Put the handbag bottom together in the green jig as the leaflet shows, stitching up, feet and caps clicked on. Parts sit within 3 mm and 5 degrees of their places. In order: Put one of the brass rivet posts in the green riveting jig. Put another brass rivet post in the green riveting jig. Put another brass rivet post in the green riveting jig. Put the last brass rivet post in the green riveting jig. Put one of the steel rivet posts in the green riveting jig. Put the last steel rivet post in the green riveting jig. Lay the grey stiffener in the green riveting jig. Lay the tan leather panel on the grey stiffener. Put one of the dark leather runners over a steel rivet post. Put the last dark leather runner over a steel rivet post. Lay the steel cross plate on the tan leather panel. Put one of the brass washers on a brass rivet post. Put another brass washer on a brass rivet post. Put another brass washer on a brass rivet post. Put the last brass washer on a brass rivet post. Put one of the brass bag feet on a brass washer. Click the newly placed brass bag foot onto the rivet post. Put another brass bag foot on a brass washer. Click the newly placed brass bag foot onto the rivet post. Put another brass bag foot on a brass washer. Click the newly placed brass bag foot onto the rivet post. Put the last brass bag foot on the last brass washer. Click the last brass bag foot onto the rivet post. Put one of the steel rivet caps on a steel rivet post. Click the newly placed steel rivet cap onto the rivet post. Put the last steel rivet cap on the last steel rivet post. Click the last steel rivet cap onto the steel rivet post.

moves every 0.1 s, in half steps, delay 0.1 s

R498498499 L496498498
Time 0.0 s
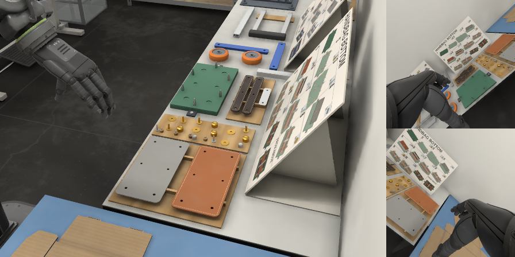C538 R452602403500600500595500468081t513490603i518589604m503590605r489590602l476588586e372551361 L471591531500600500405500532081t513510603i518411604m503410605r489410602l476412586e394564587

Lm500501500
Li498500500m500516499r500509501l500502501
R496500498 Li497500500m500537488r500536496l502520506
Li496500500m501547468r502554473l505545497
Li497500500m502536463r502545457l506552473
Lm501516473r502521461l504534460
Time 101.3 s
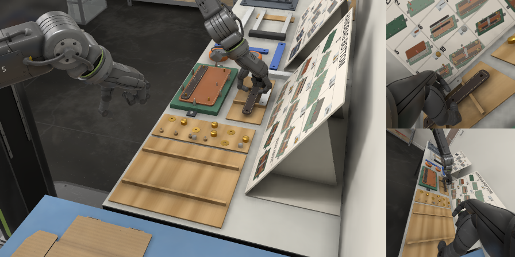C538 R468615415500600501580499559039t513504597i513574598m505537563r492534555l482533550e383578368 L538661498500600500405500531015t514480590i514441592m505464562r492466555l482467550e483587566

L499510502
L497506501
hold
hold
hold
L499500502t500498500i500503500
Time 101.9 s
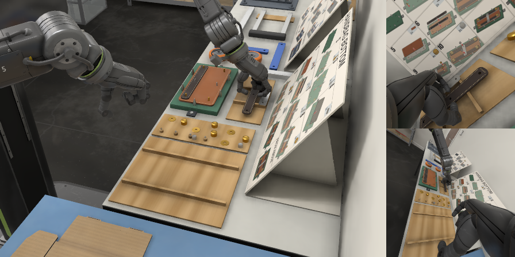C538 R468615415500600501580499559039t513504597i513574598m505537563r492534555l482533550e383578368 L538662498500600500405500531015t514480590i514442592m505464562r492466555l482467550e483588566

Lt500496500i500505500
hold
Lt501496500i501505500
Lt500501499i500502499
Lt501498498i501504498m500500499r500500499l500500499
Lt500495497i501506496m500500497r500500497l501500498
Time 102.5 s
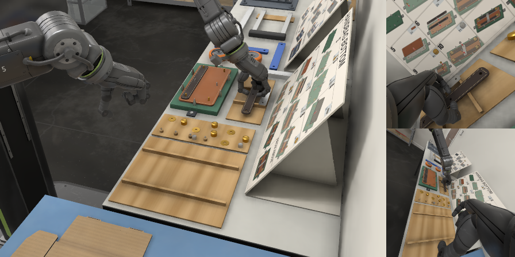C538 R468615415500600501580499559039t513504597i513574598m505537563r492534555l482533550e383578368 L538663498500600500405500531011t514479590i515446592m505464562r492466555l482467550e483588566

Lt500493497i501506497
L497498501t500493497i501507497m500500497l501500498
L497492501m500500497r500500498l501500498
L497486501r500500498
L496472503m500500497r500500498l500500498
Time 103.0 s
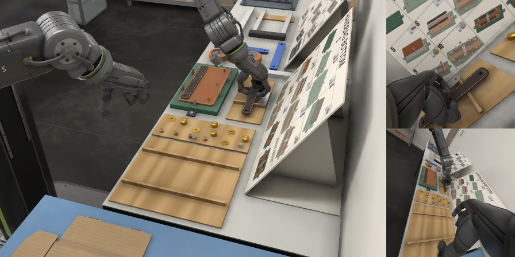C538 R468615415500600501580499559039t513504597i513574598m505537563r492534555l482533550e383578368 L538662498500600500405500531010t514477591i514445592m506463557r492466552l483467547e483587566

L490460506
L469452515m500500498r500500498l500500498
L444454527e480472549
L423466538m500499498r500500498l500499499e474478561
L411480543e469484565
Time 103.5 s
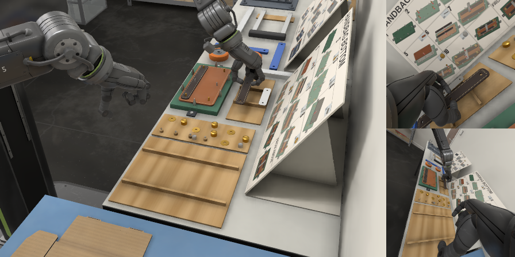C538 R468615415500600501580499559039t513504597i513574598m505537563r492534555l482533550e383578368 L532654500500600500405500531010t515477590i514445592m506463555r492466549l482467544e481584571

L405494544e467498564
L411500543e468502558
L433514532r500499499l500499499e478508540
L457524520e489512519
L479522509e497512505
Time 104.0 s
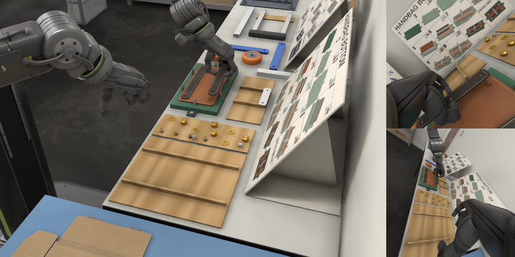C538 R468614415500600501580499559039t513504597i513574598m505537563r492534555l482533550e383577368 L515653509501600500405501531011t515477590i514445592m506462553r492466548l482466543e474582584

Le500506500
Lr499499499
L497500501
hold
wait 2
L499504502490500501500
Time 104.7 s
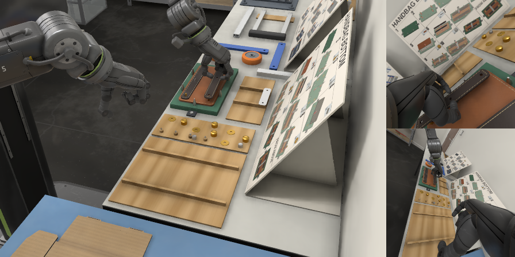C538 R468615415500600501580500559039t513504597i513574598m505537563r492534555l482533550e383578368 L514656509500600500405500531011t515477590i514445592m506462553r491465547l482465543e474584585

L498510504482502504500
L498512504483502502500
L498510504
L497506501496500500500
hold
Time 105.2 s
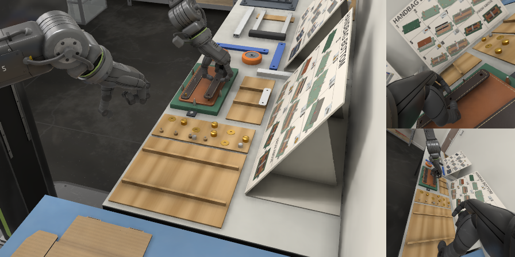C538 R468614415500600501580500559039t513504597i513574598m505537563r492534555l482533550e383578368 L514658509498600491405501532011t515477590i514445592m506462553r491465547l482465543e472586588

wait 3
L499500502
L499502502
L499506502
L499508502
L497510501
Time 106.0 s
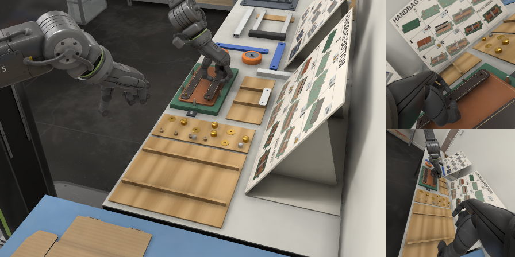C538 R468615415500600501580500559039t513504597i513574598m505537563r492534555l482533550e383578368 L514659509499600491405501532011t515477590i514445592m506462553r491465547l482465543e472587588

L497510501
L498510499
hold
L498504499
hold
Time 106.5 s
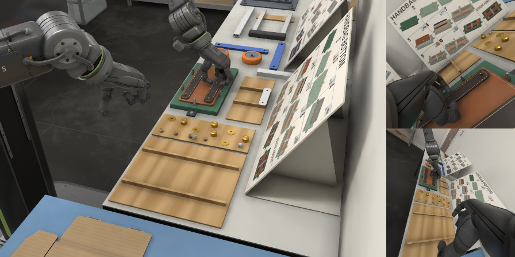C538 R468615415500600501580500559039t513504597i513574598m505537563r492534555l482533550e383578368 L514661509498600491405501531011t515477590i514445592m506462553r491465547l482465543e472588588

hold
L499498502
hold
Lt500497499i501504499
Lt499500500i500501500
Lt500501500i500499500
Lt500502500i500498500
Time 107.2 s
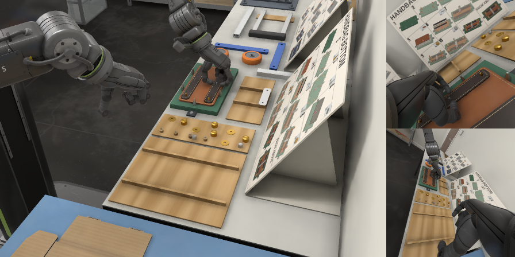C538 R468615415500600501580500559039t513504597i513574598m505537563r492534555l482533550e383578368 L514661509498600491405501531011t514477591i515445592m506462553r491465547l482465543e472588588

Lt500503500i500497500
Lt500503500i500496500m500501504r500502502l500501502
Lm500501506r500501505l500501504
Lm500501506l501502504
Lm500500505r500500503l500500502
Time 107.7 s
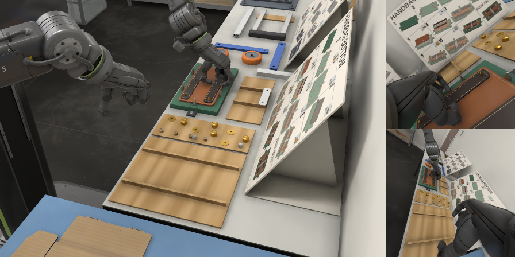C538 R468615415500600501580500559039t513504597i513574598m505537563r492534555l482533550e383578368 L514661509498600491405501531016t514481591i515441592m506464558r491466550l482466546e472588588

Lr500500502l501501502
L497488501m500500502l501501502
L497470501503500499500r500500502l501501502
L518462492504500500500t500498500i500502499r500500502l500500502e510476482
L554468477505500498500t500495499i500505498m500500499r500500501l500499500e527474455
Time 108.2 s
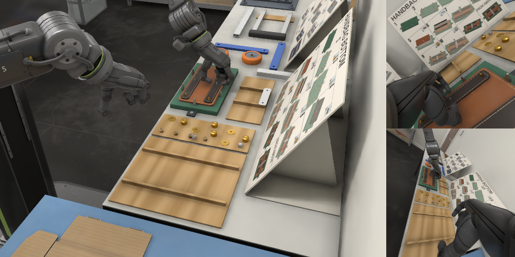C538 R468615415500600501580500559039t513504597i513574598m505537563r492534555l482533550e383578368 L514658509499600492405501532016t514481591i515441592m506464562r491466554l482468549e472586588

L589482462505500498500t500499499i500502499m500500501r500500501l500499501
L610490453505498498500t499500500i500499500
L615498451505498498500t500501501
L613502452505500498500e541500399
L595510459506500497500e534510409
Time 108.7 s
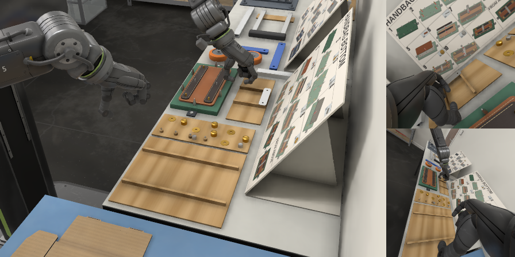C538 R468615415500600501580500559039t513504597i513574598m505537563r492534555l482533550e383578368 L531656502498600496405500531014t514479590i514442591m506464562r491466555l482467550e479584575

L572516468506500497500e523512424
L544518483e514514449
L520514493e508516473
Le504510489
hold
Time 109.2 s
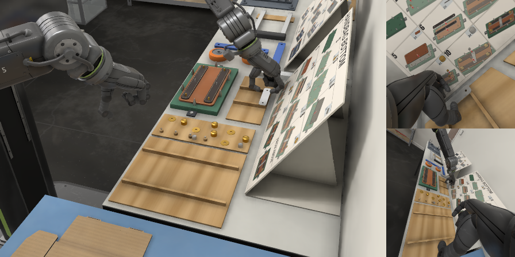C538 R468614415500600501580499559039t513504597i513574598m505537563r492534555l482533550e383578368 L546659496499600500405499531014t514479591i514442591m506464563r491466555l482467550e484586561

L499500502501500498500
hold
L499500502
L498508504
L498518504501500498500
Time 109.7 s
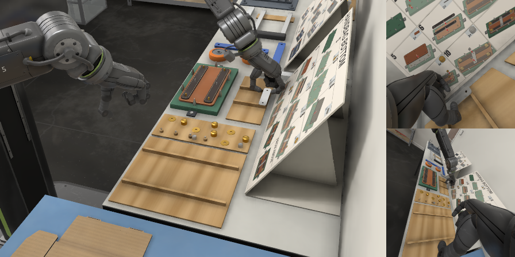C538 R468615415500600501580499559039t513504597i513574598m505537563r492534555l482533550e383578368 L546659495500600500405500531014t514479591i514442591m506464563r491466555l482467550e484586561

L498520504
L499518502
L499510502
L497506501
hold
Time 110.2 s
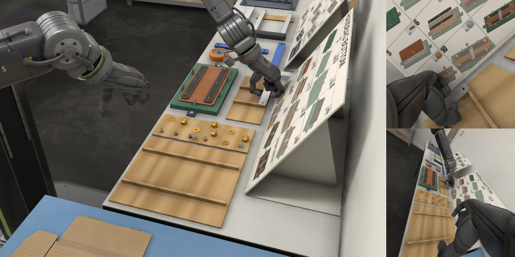C538 R468615415500600501580499559039t513504597i513574598m505537563r492534555l482533550e383578368 L546662496500600500405500531014t514479591i514442591m506464563r491466555l482467550e484588560

Li500500501
Li499500501
Lt500497500i500502501
Lt500495500i500505500
Li501506500
Li501506500
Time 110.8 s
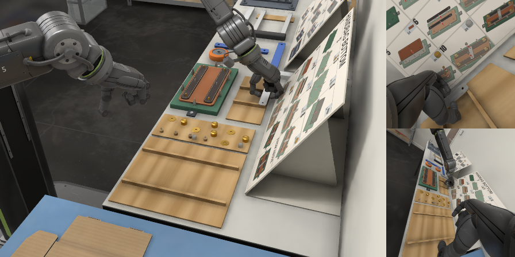C538 R468615415500600501580500559039t513504597i513574598m505537563r492534555l482533550e383578368 L546663496500600500405500531009t514476591i514445592m506464563r491466555l482467550e484588560

Li501506500
Lt500501499i500502499
Lt500498497i500504497m500500498r500500499l500500499
Lm500500497r500500497l500500498
Lt501494498i501505498
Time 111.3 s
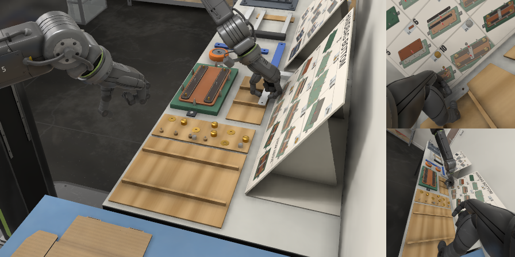C538 R468615415500600501580499559039t513504597i513574598m505537563r492534555l482533550e383578368 L546663496500600500405500531008t514476590i515448592m506464562r491466555l482467550e484588560

L499494502t501494498i501506498m500500497l501500498
L499486502500502500500i501507498m500500497r500500498l501499498
L499480502500516500500t501493497i502508497r500500498
L497476501500530500500t501492497m500500497r500500498l500500498
L491470504500542500500
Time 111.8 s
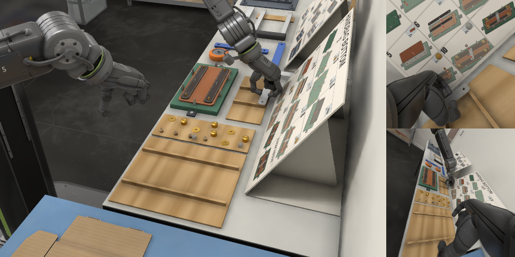C538 R468615415500600501580499559039t513504597i513574598m505537563r492534555l482533550e383578368 L546660496500600501408500538007t515476591i516448592m506464557r491466551l482466546e484587562

L483464507498546499500m500500497r500500498l500500498e491478529
L469466515498548499500e488478539
L455472519500548500500e482484550
L446482523499548502500i500507496m500499499r500499498l500499498
L442486523499548502500
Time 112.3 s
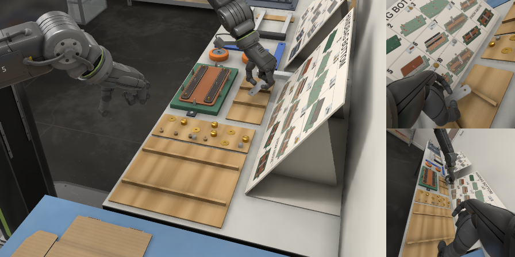C538 R468615415500600501580499559039t513504597i513574598m505537563r492534555l482533550e383578368 L540655498501600501426500568007t515476591i516449592m506463554r492466549l482466544e481583571

L441492525499548502500
L439496524499548502500
L439498524499548502500m500499499r500499500
L439498524499548502500
L438498526500550500500
